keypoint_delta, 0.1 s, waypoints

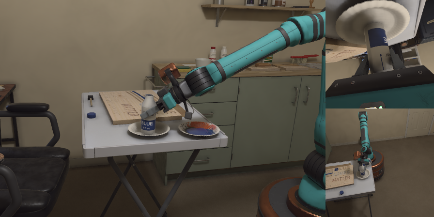R -51 340 1037, -82 56 11, -13 0 -99, 52. Camera 413, 1 30 96, 100 -3 0

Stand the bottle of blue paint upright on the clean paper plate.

R500499500503501522497501479
